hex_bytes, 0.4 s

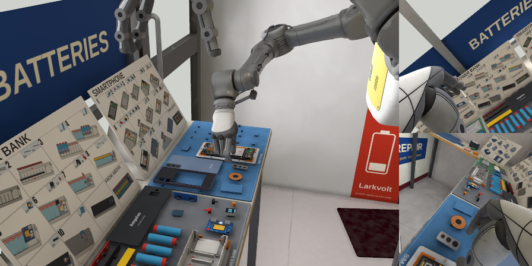R 94 567 1015, 17 98 -7, -30 -2 -95, 27, tips 15 21 122, 17 80 124, 7 47 80, -11 44 72. L -38 118 541, 0 100 0, 96 0 -27, 104, tips 9 10 133, 25 -112 135, 6 -113 135, -11 -113 131. Base. Camera 1464, 0 43 90, 100 1 0

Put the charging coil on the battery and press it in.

862A7084B8227FD81DBD8800800800800800800800800800800800800800800800800800800000800800800800800800800800800800800800800800800
